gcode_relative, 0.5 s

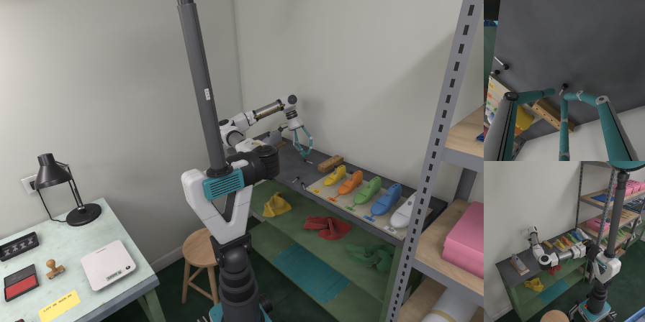R 332 -624 32, -45 -8 -89, 35 -93 -9, 14, tips 0 -28 199, 5 2 198, -6 3 198. Base. Camera -764 304 813, 78 -39 -49, -49 -87 -9

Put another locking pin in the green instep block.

G91 G1 X0.2 Y-1.2 Z-12.8 A0.0 B0.0 C0.0 S11.4
